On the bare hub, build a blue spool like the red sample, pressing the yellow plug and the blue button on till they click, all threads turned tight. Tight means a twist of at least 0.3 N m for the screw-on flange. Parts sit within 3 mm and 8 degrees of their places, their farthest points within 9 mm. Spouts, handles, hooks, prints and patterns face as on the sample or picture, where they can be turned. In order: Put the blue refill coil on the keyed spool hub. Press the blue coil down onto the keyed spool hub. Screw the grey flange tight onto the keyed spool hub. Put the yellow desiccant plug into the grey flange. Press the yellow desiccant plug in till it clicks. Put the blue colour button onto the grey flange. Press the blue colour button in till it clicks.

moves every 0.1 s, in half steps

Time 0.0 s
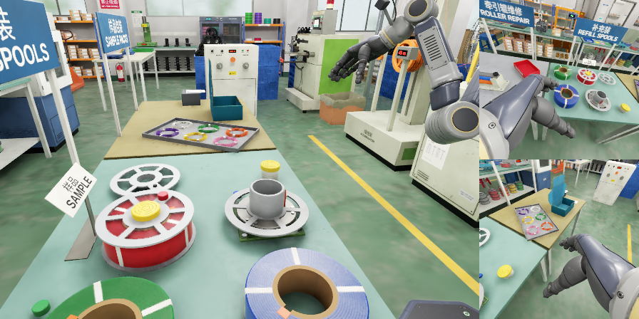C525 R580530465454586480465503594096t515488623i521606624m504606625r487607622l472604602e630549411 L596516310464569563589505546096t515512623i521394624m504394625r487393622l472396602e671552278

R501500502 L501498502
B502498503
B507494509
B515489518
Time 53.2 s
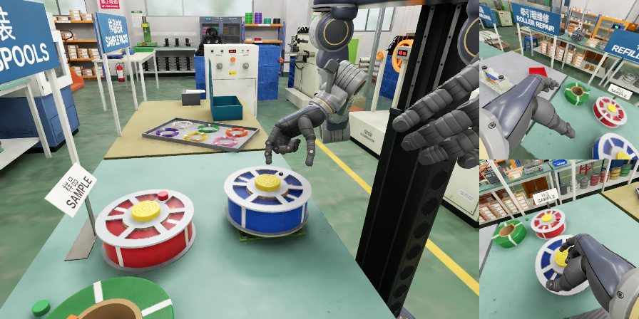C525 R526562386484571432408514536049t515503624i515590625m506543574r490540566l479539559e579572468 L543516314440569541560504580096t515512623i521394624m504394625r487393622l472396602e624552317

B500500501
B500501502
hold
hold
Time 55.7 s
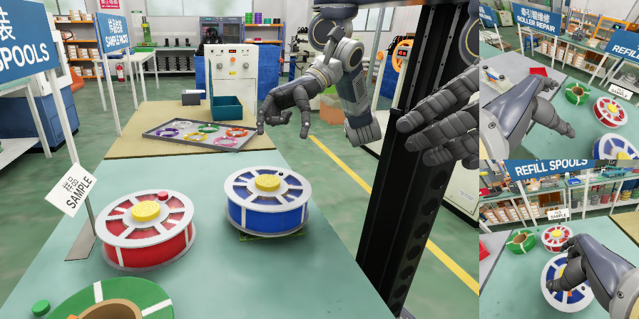C525 R521545385484573434403500524049t515503624i515590625m506543574r490540566l479539559e593567449 L544516314440569540559504580096t515512623i521394624m504394625r487393622l472396602e625552317

R474532521512486503500e480512524
R477542529514488495500e473518526
R475544537512488493500e468516529
R474538541510488492500e466516531
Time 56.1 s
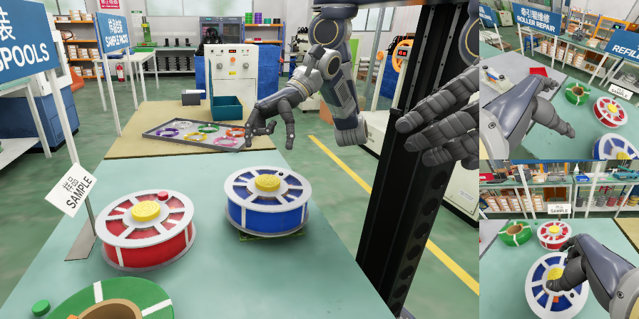C525 R515554390492579440401500513049t515503624i515590625m506543574r490540566l479539559e587570455 L544516314440569540559504580096t515512623i521394624m504394625r487393622l472396602e625552317

R471528542510488494500e462514530
R469518542507488496500e458514529
R469508542502488499500e455512526
R469500542500488498500e457510525
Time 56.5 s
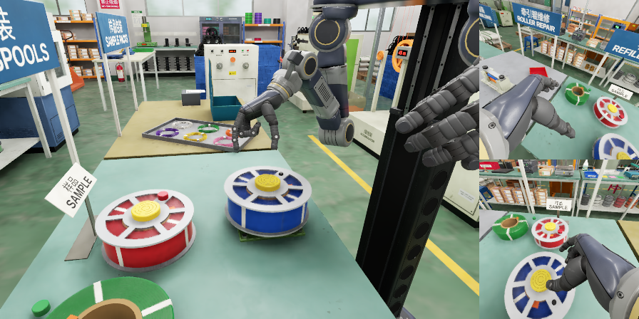C525 R508558400500582443400502503049t515503624i515590625m506543574r490540566l479539559e578573461 L543516314440569540559504580096t515512623i521394624m504394625r487393622l472396602e625552317

R472496539497488497500e461506517
R475492535493490494500e469504511
R479488534491492494500e471504510
R482482533490494498500e475502508
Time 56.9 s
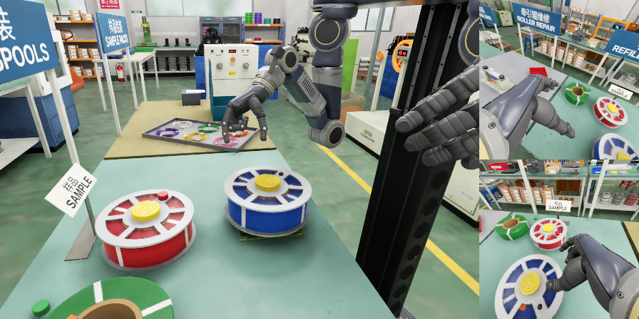C525 R502556407508579439400506495049t515503624i515590625m506543574r490540566l479539559e571574464 L543516314440569540559504580096t515512623i521394624m504394625r487393622l472396602e625552317

R485478529490492500500
R486474525489492502500
R488474524489494504500
R493474521489494504500e486500499
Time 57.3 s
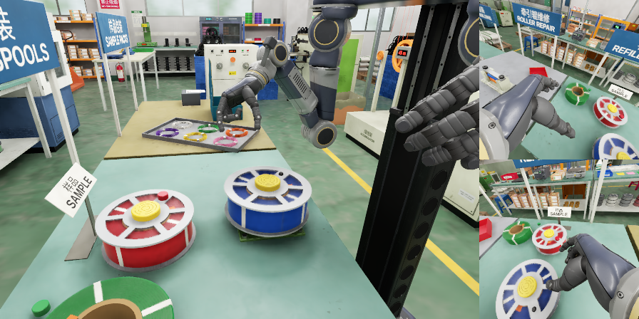C525 R499550413510574433401504489049t515503624i515590625m506543574r490540566l479539559e565574466 L543516314440569540559504580096t515512623i521394624m504394625r487393622l472396602e625552317

R493476519491494504500
R497480514493494504500
R497484514495498503500
R498488508498498501500
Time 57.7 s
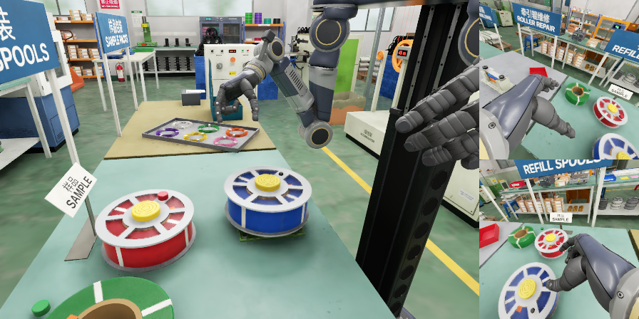C525 R498546415510571431401500486049t515503624i515590625m506543574r490540566l479539559e562574466 L544516314440569540559504580096t515512623i521394624m504394625r487393622l472396602e625552317

hold
hold
R501500502
hold
R501494502t500504500i500493500
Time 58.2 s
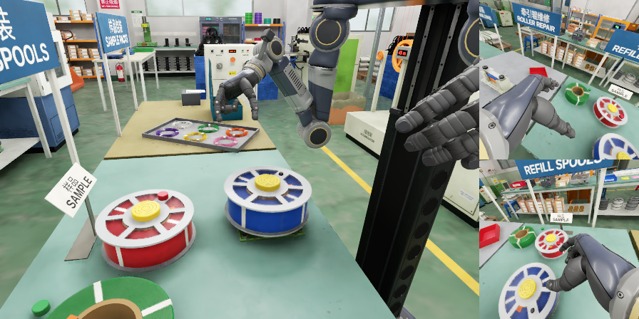C525 R498546415511571431401501485049t515503624i515590625m506543574r490540566l479539559e561574466 L544516314440569540559504580096t515512623i521394624m504394625r487393622l472396602e625552317

R501476502498498501500t500511500i500486500
R501456502498492501500t500511500i500487500
R500448502500480500500t500511500i500494500e402482530
R498460501500474500500t500499500e414478525
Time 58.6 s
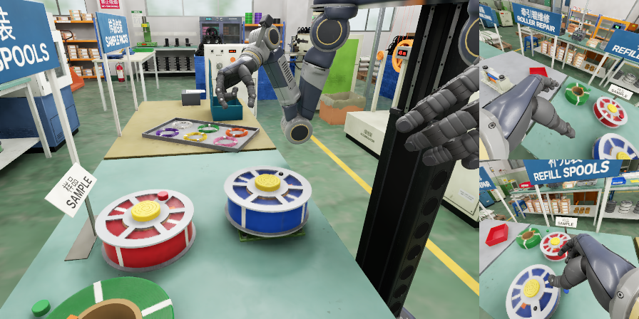C525 R498537415517571432403500475030t515515625i515577625m506543574r490540566l479539559e548572471 L544516314440569540559504580096t515512623i521394624m504394625r487393622l472396602e625552317

R498510501500474500500t501510499i502488499m500500499r500500499l500501499
R500562502500478500500t500501500i500498500m500500501r500500501l500501500
R502588500498484501500t500504500
R501596502m500500501r500500501l500500501
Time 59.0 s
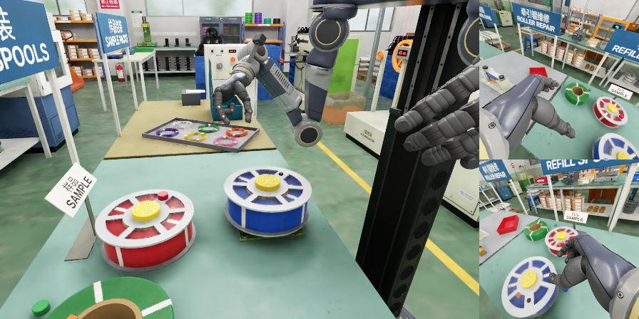C525 R498551415527570434408499461026t515518624i515574625m506543575r490540566l479540559e555573468 L544516314440569540559504580096t515512623i521394624m504394625r487393622l472396602e625552317

R500600502500498500500
R500602502
R500600502
R500598502
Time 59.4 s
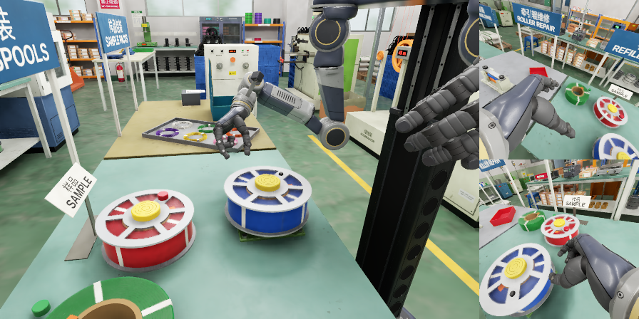C525 R498570415528570434408500461026t515518625i515575625m506543575r490540566l479539560e574573460 L543516314440569540559504580096t515512623i521394624m504394625r487393622l472396602e625552317

R501594502
R502586500
R502568500
R501548502
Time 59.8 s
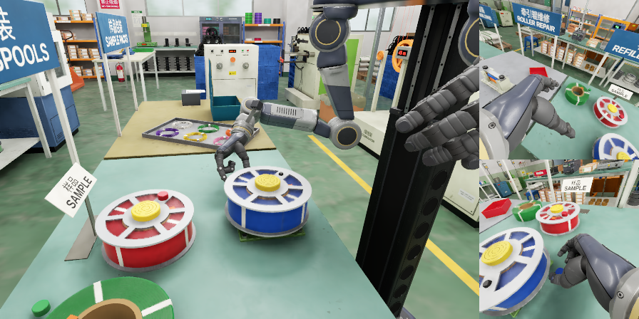C525 R498590415528570434408500461026t515518625i515575625m506543575r490540566l479539560e582572457 L544516314440569540559504580096t515512623i521394624m504394625r487393622l472396602e625552317

R501526502
hold
hold
R500500502
R500514502
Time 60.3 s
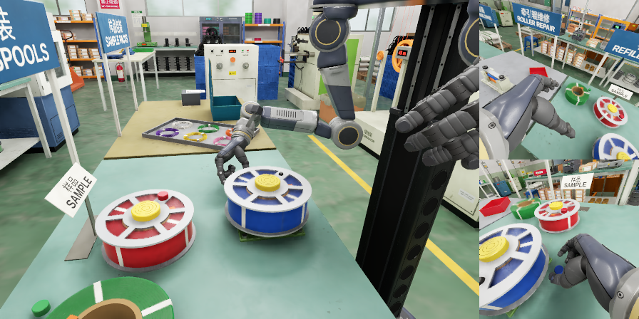C525 R498593415527570434408499461026t515518625i515575625m506543575r490540566l479539560e583571457 L544516314440569540559504580096t515512623i521394624m504394625r487393622l472396602e625552317

R501528502
R501534502
R501530504
R501518502
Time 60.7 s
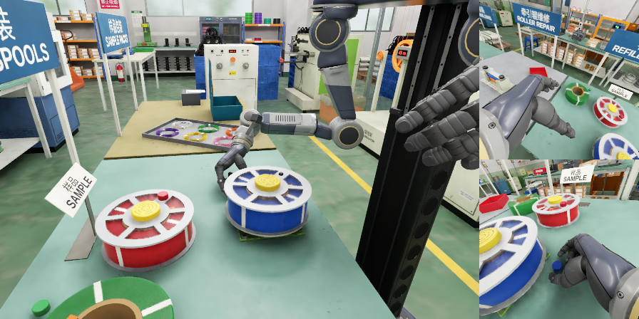C525 R498599415527570435408500461026t515518625i515575625m506543575r490540566l479539560e583571456 L544516314440569540559504580096t515512623i521394624m504394625r487393622l472396602e625552317

hold
hold
Rt500505500i500497500
Rt500513500i501489500
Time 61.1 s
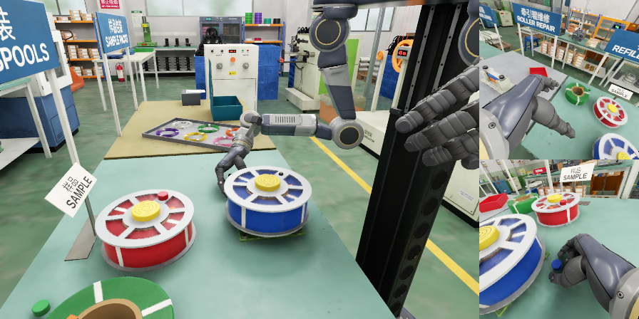C525 R498600415527570435408500461023t516521625i515574625m506543574r490540566l479539560e584571456 L544516314440569540559504580096t515512623i521394624m504394625r487393622l472396602e625552317

Ri500489500
Rt499511500i500489500
Rt499503499i500498500
Rt500506498i501494498m500500498r500501498l500500498
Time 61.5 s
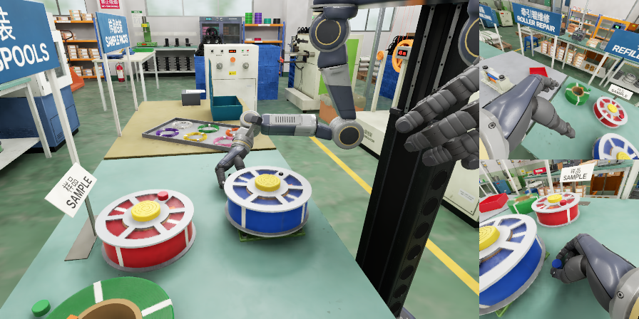C525 R498600415527570435408499461010t516530625i515565626m506543574r490540566l479539560e584571456 L544516314440569540559504580096t515512623i521394624m504394625r487393622l472396602e625552317

Rt501511496i502490496m500500497r500500497
Rm500500497r500500497l501500497
Rt501512497i502489497m500500497r500500497
Rm500500497r500500497l501501498
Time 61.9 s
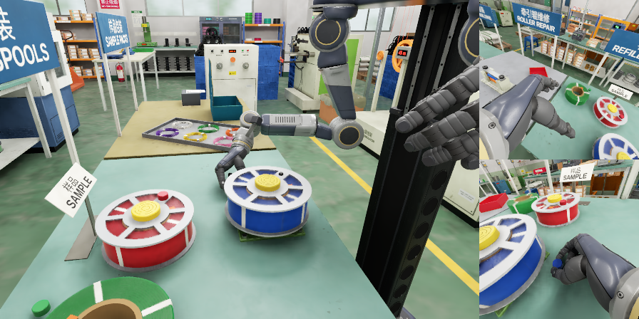C525 R498600415527570435408500461008t516531624i516564625m506543571r490540563l479539557e584571456 L543516314440569540559504580096t515512623i521394624m504394625r487393622l472396602e625552317

Rt500506499i500494499m500500497r500500497l500500498
Ri500493499m500500497r500500497l500500498
Rm500500497r500500497l500500498
R501496502m500500497l500501498
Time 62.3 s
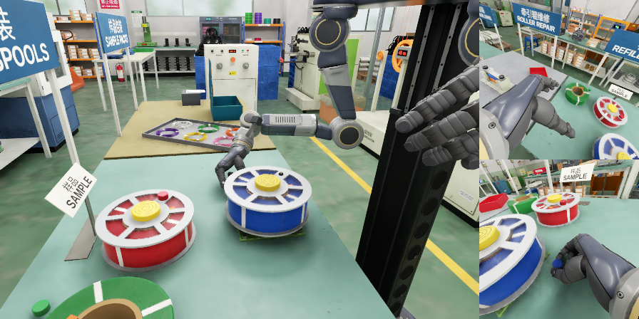C525 R498600415527570434408499461009t515530624i515565625m507544567r490540559l479540554e584571456 L544516314440569540559504580096t515512623i521394624m504394625r487393622l472396602e625552317

R501474502
R501448502t501507498m500501498r500501499l500501498
R501424502
R501404502500498500500
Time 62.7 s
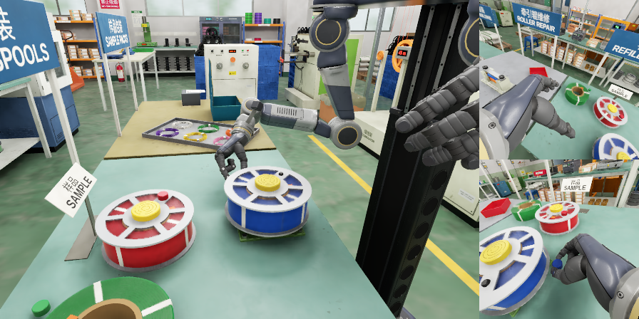C525 R498587415527571435408499461009t516530624i515565625m507544565r490541558l479541552e582571457 L544516314440569540559504580096t515512623i521394624m504394625r487393622l472396602e625552317

R504394501t501509498i501492498m500501499r499501499
R506392499t501510497i502490497l500501499
R511394498t501512496i502488496m500500499r500501499
R520396494t501513496i502486496m500500499r500501499
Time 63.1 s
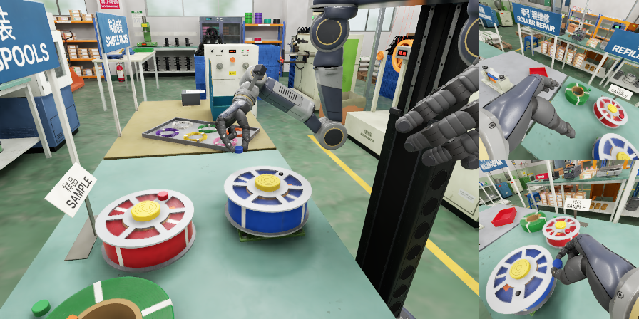C525 R500563414527571435408499461009t516531624i516564625m507545563r490542557l478542551e573573461 L543516314440569540559504580096t515512623i521394624m504394625r487393622l472396602e625552317

R536402486t501515495i502485495
R553414478t501516495r500501499
R573442468i502485495
R585476461
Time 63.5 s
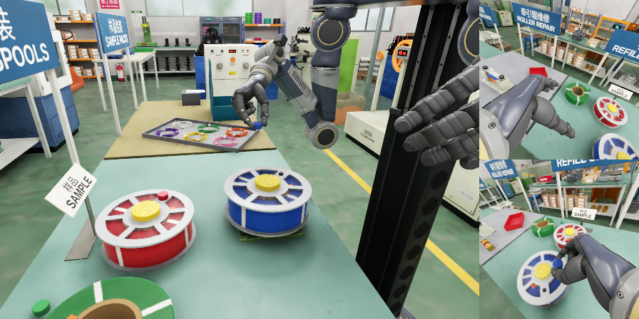C525 R510548410527571435408499461008t516531624i515564625m507545563r490543556l478542551e567574464 L543516314440569540559504580096t515512623i521394624m504394625r487393622l472396602e625552317

R581518462498500500500
R567554469t501512497i502488497e664460484
R543580482t501506499i501494499e655444496
R520594493
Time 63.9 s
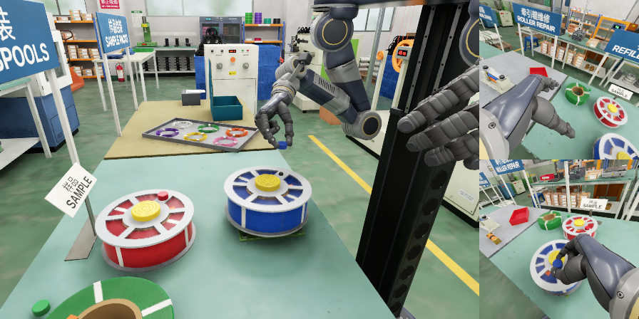C525 R525561402528570435408499460009t516531624i515565625m507545563r490543556l478542551e597566462 L544516314440569540559504580096t515512623i521394624m504394625r487393622l472396602e625552317

R508584500i501492498e570458507
R501562504t501509498i502490497e535476517
R499532504t501511497i502489496e513490515
R501510502t501507498i501494498
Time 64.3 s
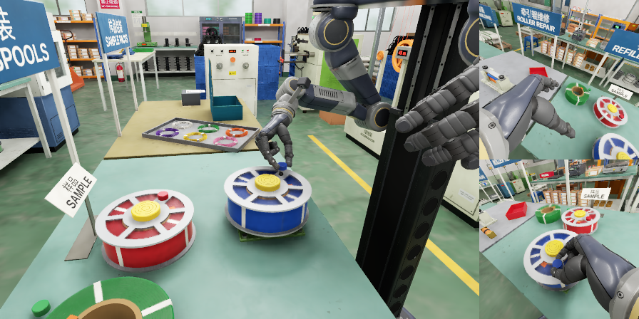C525 R526572402528570434408499460009t516530624i516564625m507545563r490543556l478542551e607560464 L543516314440569541559504580096t515512623i521394624m504394625r487393622l472396602e625552317

hold
hold
R500504502
R498510500
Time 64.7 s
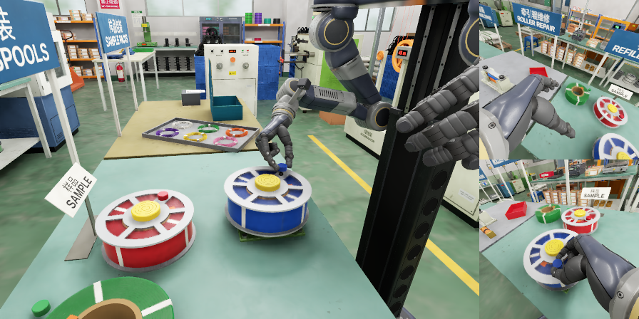C525 R526573402528570435408499461009t516531624i516564625m507545563r490543556l478542551e607560464 L544516314440569540559504580096t515512623i521394624m504394625r487393622l472396602e625552317

R498512500
R500510502
R501508502
R501508502
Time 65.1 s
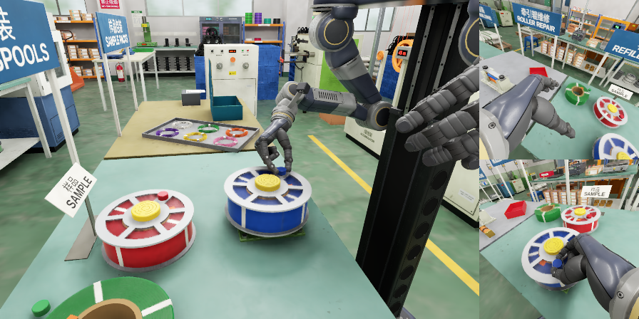C525 R525575402528570435408499460009t516531624i516564625m507545563r490543556l478542551e608560464 L544516314440569540559504580096t515512623i521394624m504394625r487393622l472396602e625552317

hold
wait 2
Rt500503499i500497499
Rt501500500i500499500
Rt500499500i500501500
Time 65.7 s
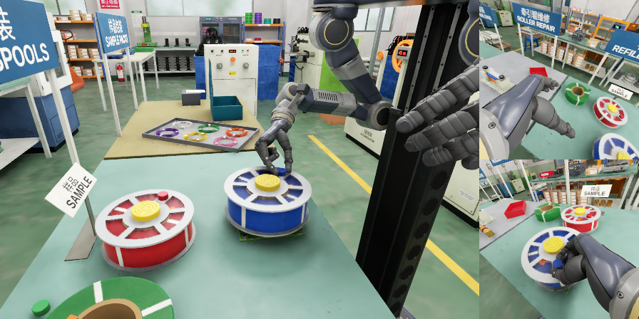C525 R525576402528570435408499461011t516530624i515565625m507545563r490543556l478542551e608559464 L544516314440569540559504580096t515512623i521394624m504394625r487393622l472396602e625552317

Rt500497500i500503500
Rt500496500i500504500
Rt499492500i500507500m500499503r500499502l500499501
Rt499493500m500499507r500497503l501497503
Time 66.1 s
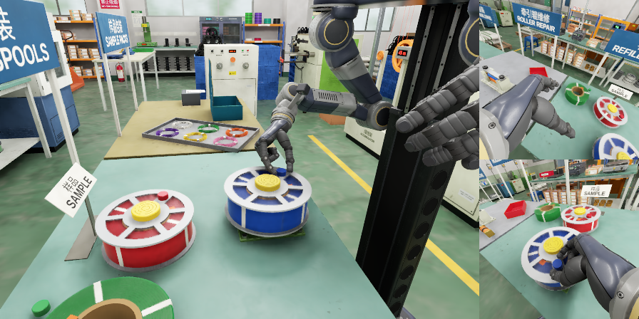C525 R525576402528570435408499461019t516524624i515571625m507544564r490542557l478541551e608559464 L544516314440569540559504580096t515512623i521394624m504394625r487393622l472396602e625552317

Rm500498507r500498506l500499504
Rm500499507r500499504l500499503
Rt500499500r500500503l500499506
R501490502m499501503r500500502
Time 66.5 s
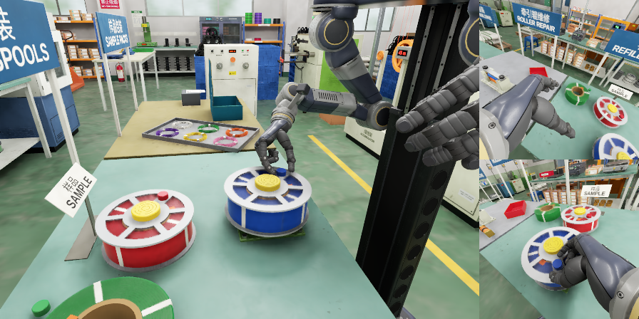C525 R525576402528570435408499461023t515521624i515573625m507543573r490540562l478539557e608559464 L544516314440569540559504580096t515512623i521394624m504394625r487393622l472396602e625552317

R505474505503500497500r500500502
R514468510504500491500m500500501r500500502
R523478514508500485500m500500501r500500502
R523494514510500484500r500500502
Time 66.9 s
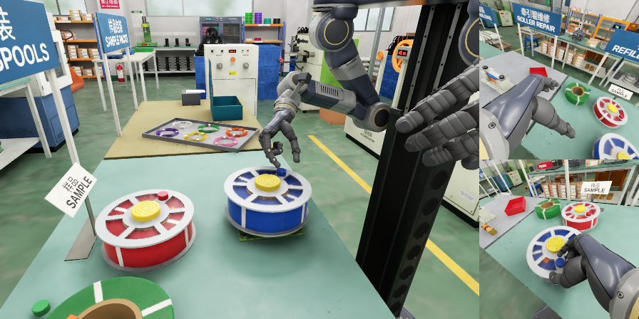C525 R529570404533571438408509461023t515520624i515574625m506543574r490540565l478539559e606561465 L544516314440569540559504580096t515512623i521394624m504394625r487393622l472396602e625552317

R516508510507500489500
R509516506503498495500
R505520503
R504522501
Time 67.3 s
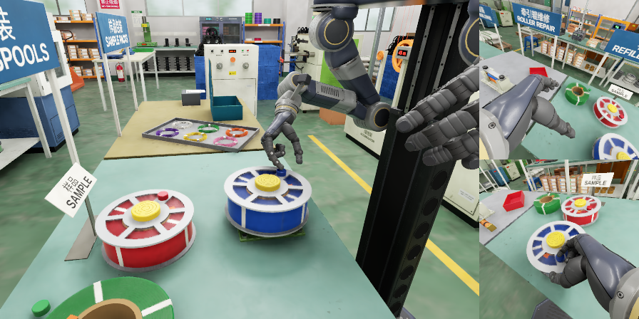C525 R530573405535571439409512461023t515520624i517572625m506544574r490540566l478539559e607560465 L544516314440569540559504580096t515512623i521394624m504394625r487393622l472396602e625552317

R506530501
R506538499i498502501
R509544498i497504502
R513544499i495506502
